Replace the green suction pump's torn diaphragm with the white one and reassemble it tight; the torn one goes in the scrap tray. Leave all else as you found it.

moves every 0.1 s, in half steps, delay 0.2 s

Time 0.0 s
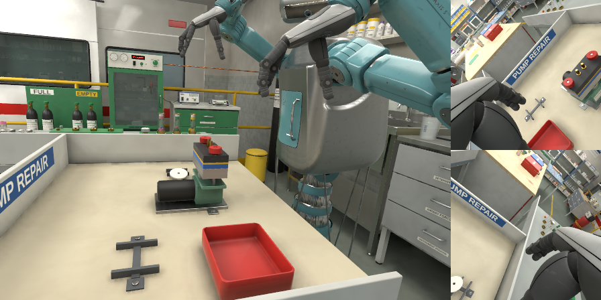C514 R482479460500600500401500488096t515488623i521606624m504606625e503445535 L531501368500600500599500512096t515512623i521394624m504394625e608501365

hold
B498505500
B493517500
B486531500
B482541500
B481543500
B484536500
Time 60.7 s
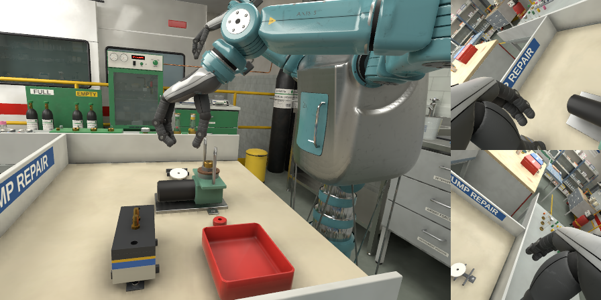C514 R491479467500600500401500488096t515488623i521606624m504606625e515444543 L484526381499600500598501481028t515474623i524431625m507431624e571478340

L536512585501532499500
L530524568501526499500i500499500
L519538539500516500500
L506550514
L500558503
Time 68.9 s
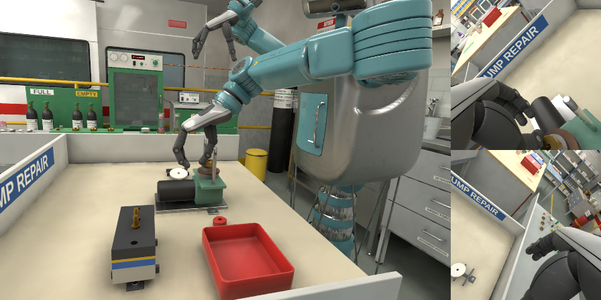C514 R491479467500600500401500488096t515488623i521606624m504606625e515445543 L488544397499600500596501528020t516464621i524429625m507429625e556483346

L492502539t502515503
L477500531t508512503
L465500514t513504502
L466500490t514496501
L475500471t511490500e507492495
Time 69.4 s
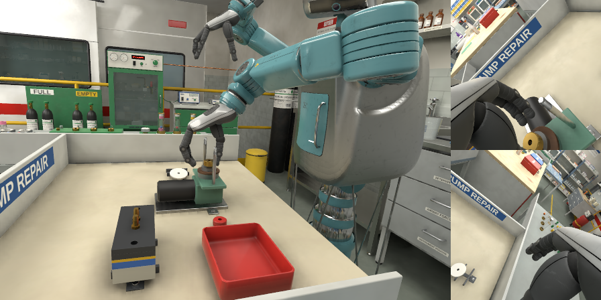C514 R491479467500600500401500488096t515488623i521606624m504606625e515445543 L489544404500600500596500527042t504486624i524429625m507429625e552484350

L491500459t505486499
L510500460t498484499
L524502468t494487499
L533502479t489493500
L534502496t485500501
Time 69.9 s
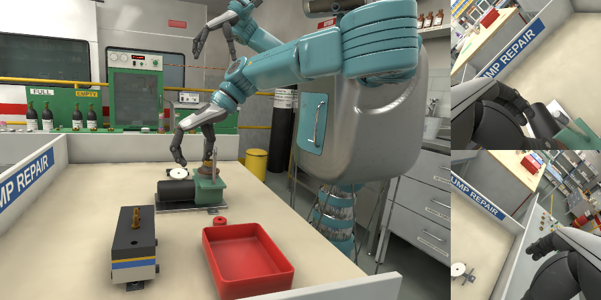C514 R491479468500600500401500488096t515488623i521606624m504606625e515444543 L485544400500600501596500528036t532480624i524429625m507429625e553483349

L529502513t481508503
L517500526t480517505
L501500528t480525506
L487500518t476528504
L476504500t478526501
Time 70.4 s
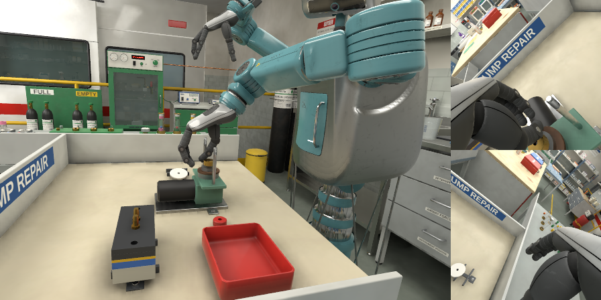C514 R491479467500600500401500488096t515488623i521606624m504606625e515444543 L489544402499600500596501528013t525457619i524429625m507429625e553483348

L474504481t482519499
L484504464t486512498e511492491
L499504453t486506498
L515504448t484500498
L528506455t479496498
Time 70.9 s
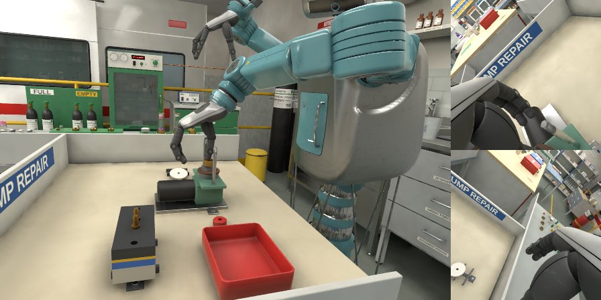C514 R491479468500600500401500488096t515488623i521606624m504606625e515445543 L483543404500600501596500528046t518489625i524429625m507429625e551482350

L537506469t475495498
L536506484t472496498
L521502503t473487496
L503502530t502491500
L486500536t513494501
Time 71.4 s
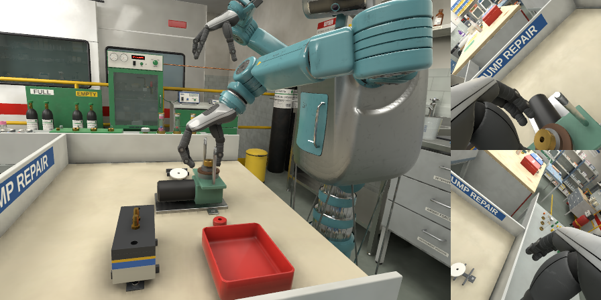C514 R491479467500600500401500487096t515488623i521606624m504606625e515445543 L490544399500600500596500529043t505487624i524429625m507429625e556483347

L476500524t516497502
L468498506t514495501
L465500487t512490500
L473500470t506487499
L493500461t501487499
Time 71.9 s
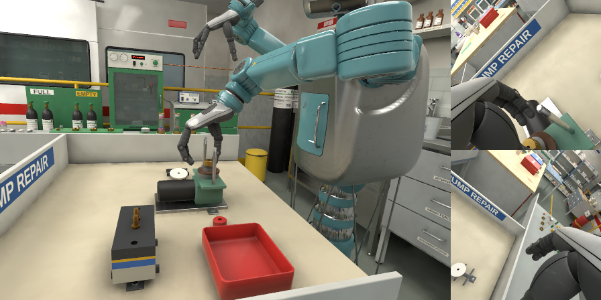C514 R492479467500600500401500488096t515488623i521606624m504606625e515445543 L487544405500600500596499528043t513487625i524429625m507429625e550483350

L512500460t496491499e530492479
L527502471t493497500
L536504490t492503500
L539502514t495506501
L537496534t497509501
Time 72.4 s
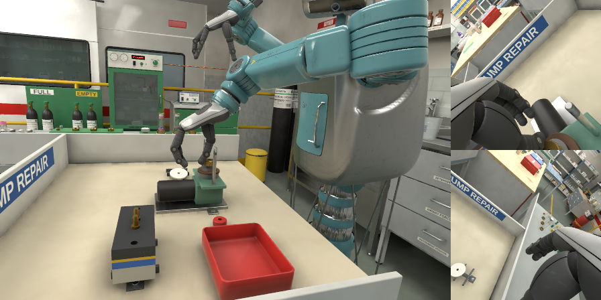C514 R491479467500600500401500488096t515488623i521606624m504606625e515444543 L486544397500600500596500528024t519468623i524429625m507429625e555482347

L527494536500510500500t501508501
L512498519500528500500t502505501
L503500503500532500500t502502501
L501500499500518500500
hold
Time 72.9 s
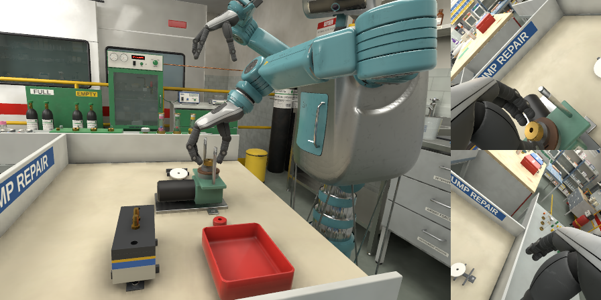C514 R491479468500600500401500488096t515488623i521606624m504606625e515444543 L493543403500600500598500519033t513477624i524429625m507429625e557483346

hold
hold
Lt500493500i499504501m500505500
hold
Lt500493500i500505500m500505500
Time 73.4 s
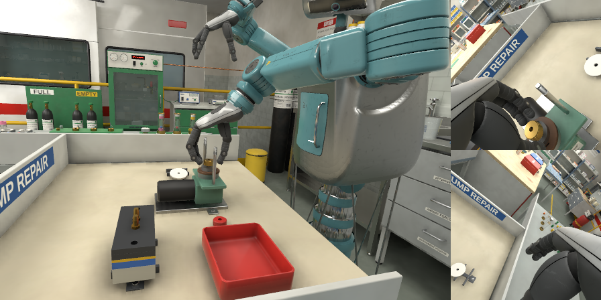C514 R491479467500600500401500488096t515488623i521606624m504606625e515444543 L494543403500600500599500511034t515478625i524429625m507429625e559483345

Lt500494500i500507500m500505500
Lt500495500i500507500m500505500
Li500506500m500506500
Lt501495498i500502499m500502499
Lt501490497i499503498m500503498
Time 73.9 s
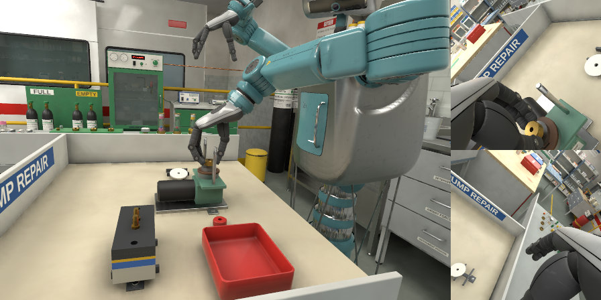C514 R491479467500600500401500488096t515488623i521606624m504606625e515444543 L494543403500600500599500511019t515470625i524436626m507436626e559483345

Lt502486495i499505497m500504497
Li499506498m500505497
Li499507498m499506497
Lt501488497m499506498
L500498500500496500500
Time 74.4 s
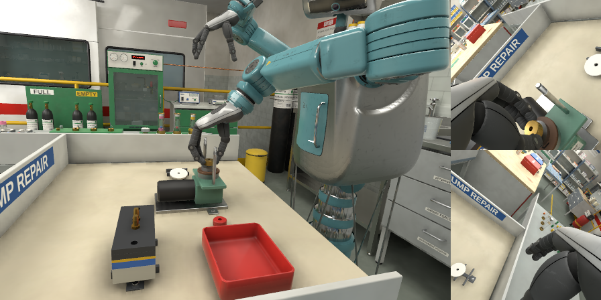C514 R491479467500600500401500488096t515488623i521606624m504606625e515444543 L494543403500600500599500511017t515468624i524436625m507436625e559483345

L500498500500488500500
L499496501500482500500
L500496500500478500500
L500498500500482500500
Le490494507
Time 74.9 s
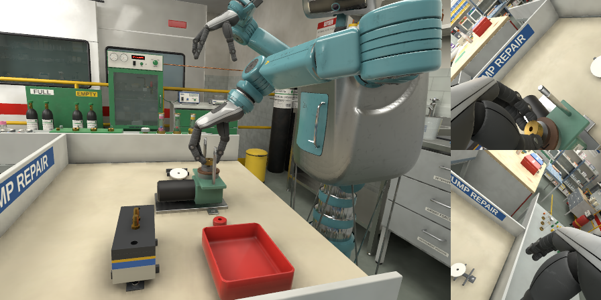C514 R491479467500600500401500488096t515488623i521606624m504606625e515444543 L494543403500600500597500523016t515468624i524437625m506437625e557483346

hold
L500498500
hold
L500490500
L500474500
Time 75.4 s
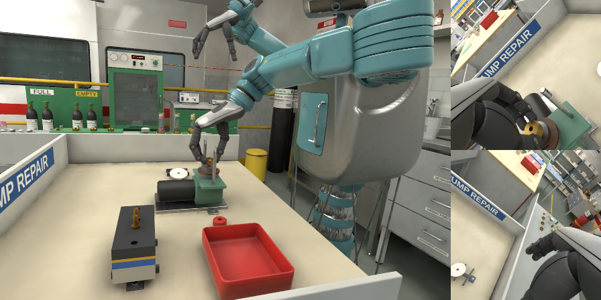C514 R491479467500600500401500488096t515488623i521606624m504606625e515444543 L494543403500600500597500526016t515468624i524437625m506437625e555482347

L500458500
L500444500
L500440506
L498444517
L499460543e466474526
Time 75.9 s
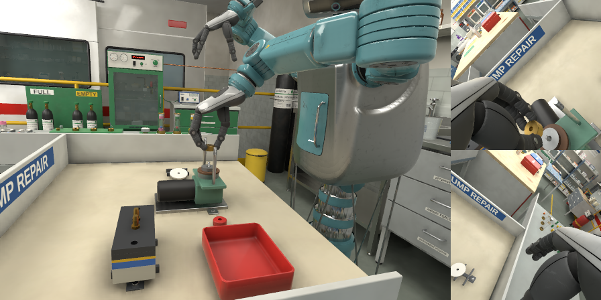C514 R491479467500600500401500488096t515488623i521606624m504606625e515444543 L494533403500600500597500526016t515468624i524437625m506437625e556479347

L498480574500498500500e438478549
L497500595e424490566
L496516602e421500577
L497538592
L499562575
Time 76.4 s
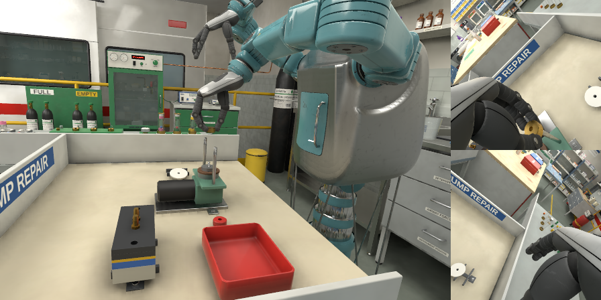C514 R491479467500600500401500488096t515488623i521606624m504606625e515444543 L493526420500600500596500527016t515468624i524437625m506437625e545474355

L500582559500498500500
L499592551e466550552
L498592547e474550549
L499590545e480554549
L500582538e486552542
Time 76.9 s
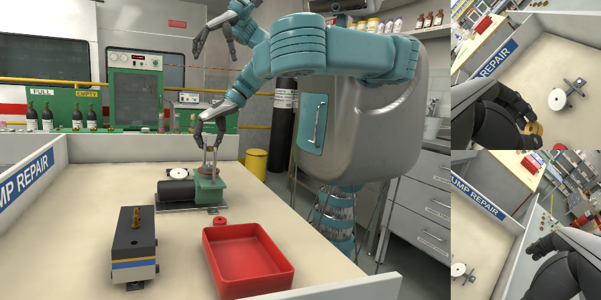C514 R491479467500600500401500488096t515488623i521606624m504606625e515444543 L492546438500600500596500528016t515468624i524437625m506437625e530483373

L500572527e493544531
L499556516e498534520
L500540506e500524508
L501524501e500514503
L500510500
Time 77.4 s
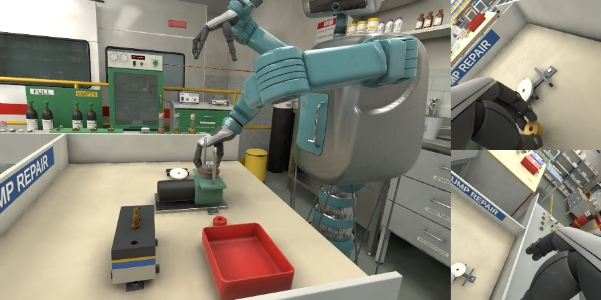C514 R491479467500600500401500488096t515488623i521606624m504606625e515444543 L492566446500600500596500528016t515468624i524437625m506437625e527496383

hold
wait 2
Lt500494498i499504499m500502499
Lt501500500i500501500m500501500
L500498500t500501500i500499500m500499500
Lt500501500i500498500m500498500
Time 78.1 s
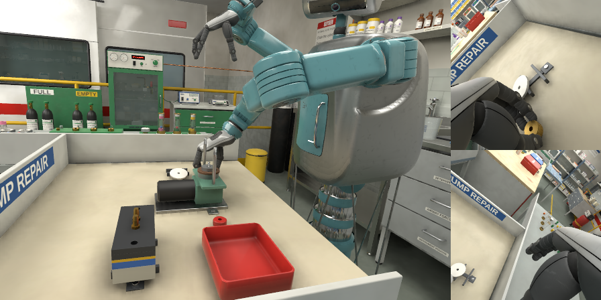C514 R491479467500600500401500488096t515488623i521606624m504606625e515445543 L492567446500600500596500528016t515468624i524437625m506437625e527497383

Lt500501500i500497500m500497500
Lt500502500i500497500m500497500
Lt500508500i500493500m500492500
Li500495500m500495500
hold
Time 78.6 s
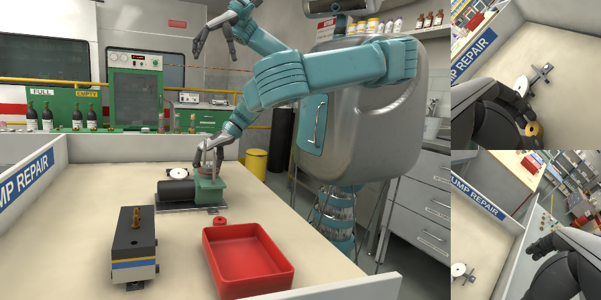C514 R491479467500600500401500488096t515488623i521606624m504606625e515445543 L492567446500600500596500528023t515471625i524433626m506433625e527497383

hold
Li499500500
Lm501499500
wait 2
L500494500
L500486500
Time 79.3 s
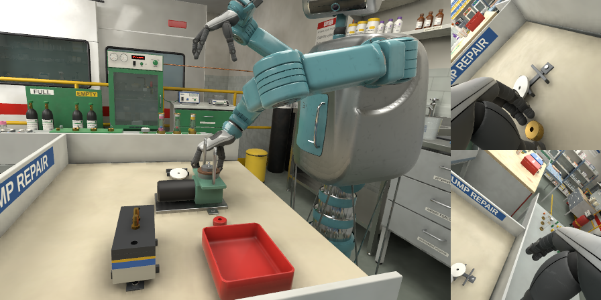C514 R491479467500600500401500488096t515488623i521606624m504606625e515445543 L492567446500600500596500528035t515478625i523428626m507428625e527497383

L500476500
L500470500
L500472500
L500478500
L500486500
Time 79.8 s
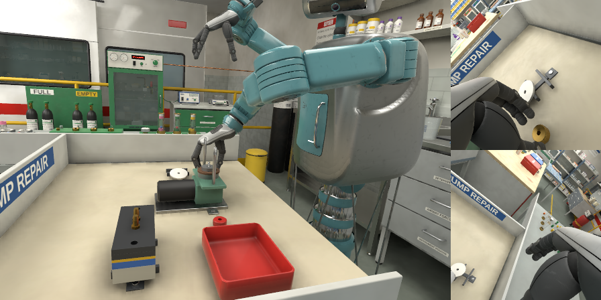C514 R491479467500600500401500488096t515488623i521606624m504606625e515445543 L492561446500600500596500528035t515478625i523428626m507428625e526494382

hold
L500498500
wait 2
Lt500501500i500498500m500501500
Lt500508501i499490502m499508496
Lt500520501i496478501m498522479
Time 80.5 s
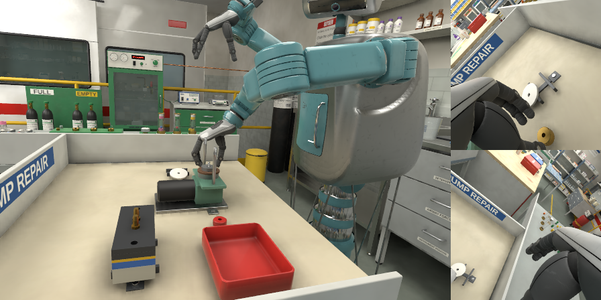C514 R491479467500600500401500488096t515488623i521606624m504606625e515445543 L492559446500600500596500528035t515478625i523428626m507428625e526493382

Lt501528499i494473499m499528459
Lt500526497i494477496m501519459
Li495487496m501507475
Lt500508498i497494498m501500488
Lm500500495
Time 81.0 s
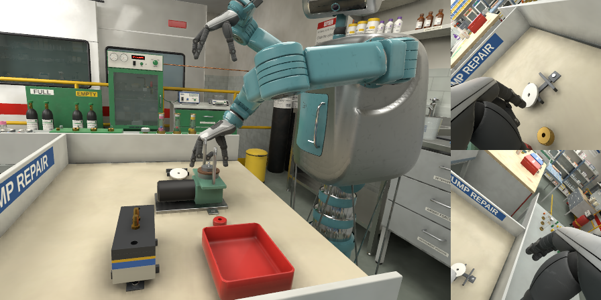C514 R491479467500600500401500488096t515488623i521606624m504606625e515445543 L492559445500600500596500528065t515508624i517398625m506457582e526493382

Lm500499496
hold
Lm500500499
L500496497t500490502i500505502
L500484492t500484502i500510502
L499470483t500484498i500511501e505476483
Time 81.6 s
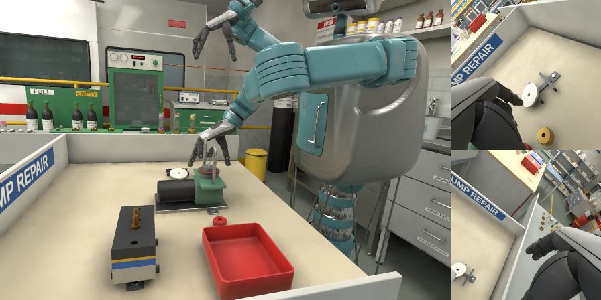C514 R491479467500600500401500488096t515488623i521606624m504606625e515445543 L492559446500600500596500528072t515512623i515394624m506456574e526493382

L500458476t500488493i500512499e507468474
L501450469t500489486i500511492e513466465
L500446467t501490485i500513485e514466467
L500444467t501489489i501511484e516462468
L501444469t500494494i501510490
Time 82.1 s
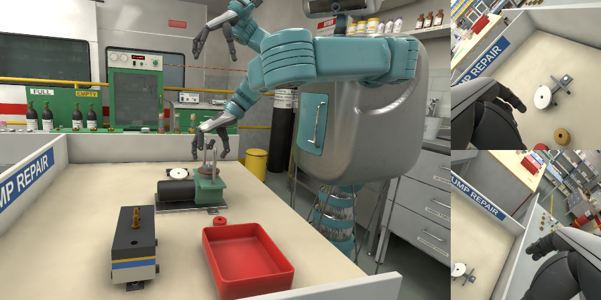C514 R491479467500600500401500488096t515488623i521606624m504606625e515445543 L492551441500600500596500528042t515491618i515412623m506457574e528487376

L501444466t500497498i501503496
L501446463t500498499i500503499
L501452457
L501460449t501500500i500501500
L500472443t500501500i500501500
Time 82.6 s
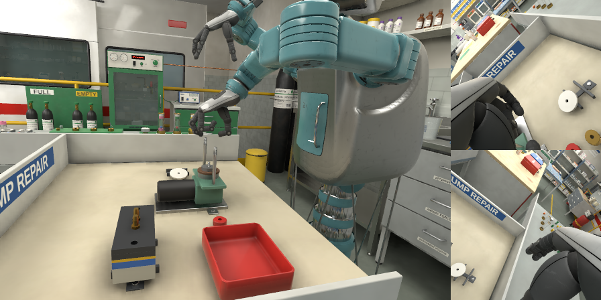C514 R491479467500600500401500488096t515488623i521606624m504606625e515444543 L492536431500600500596500528025t516481606i516425608m506457574e534478367

L502484439t500498500i500504499m500500499
L501492436t500499500i500501500m500500501e548492454
L501498433t500498500i500502500m500500499
L501502436i500499500m500500501
L502512439i500499500
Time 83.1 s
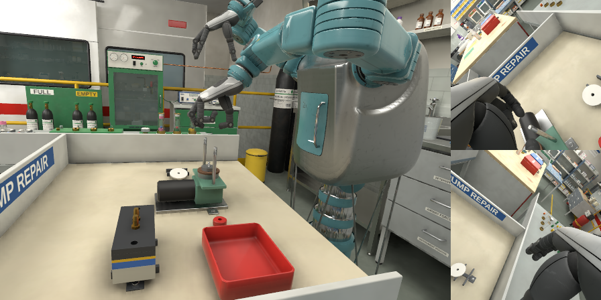C514 R491479467500600500401500488096t515488623i521606624m504606625e515444543 L493529414500600500596500528022t516479606i517428607m506457574e548475353

L502524450
L502544472t500501500
L500558492
L499564499
L500560500
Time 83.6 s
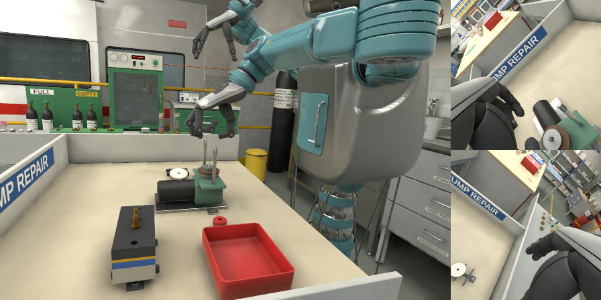C514 R491479467500600500401500488096t515488623i521606624m504606625e515444543 L494536402500600500596500528022t516479606i517427607m506457575e556480347

L500550500e494516503
L501540501
L500530500
L501522501
L500510500
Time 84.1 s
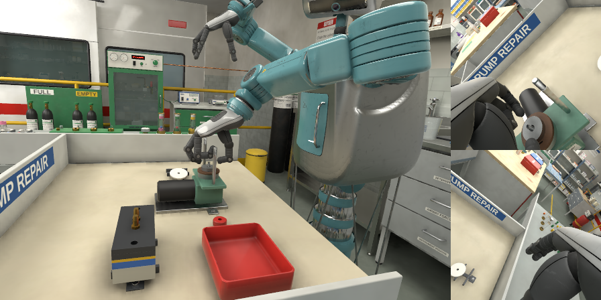C514 R491479467500600500401500488096t515488623i521606624m504606625e515445543 L494548402500600500596500528022t516479606i517427607m506457575e555484347

hold
L500500500
hold
Lt501496500i500504500
Lt501495500
Li501505500
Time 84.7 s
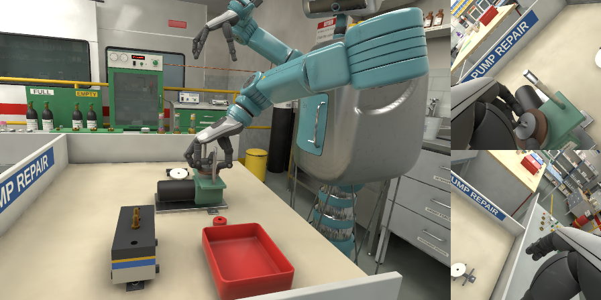C514 R491479467500600500401500488096t515488623i521606624m504606625e515444543 L494551402500600500596500528022t516479606i517427607m506457575e555486348

Lt500499500i500500501
Lt500500499i500502499m500500499
Lt500497499i501505498m500500497
Lt500495498i501507497
Lm500500497
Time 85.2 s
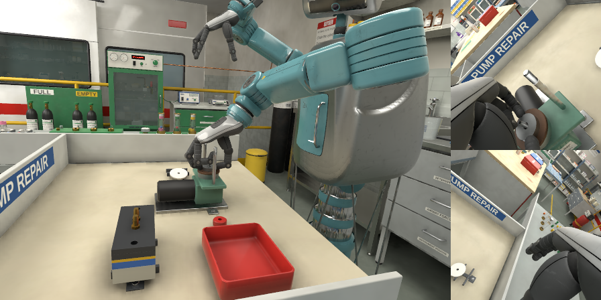C514 R491479467500600500401500488096t515488623i521606624m504606625e515444543 L494551402500600500596500528018t517476606i517430608m506457574e555486348

Lt501493498i501507498m500500497
Lm500500497
Lm500500497
Lm500500497
Lt500494498m500500497
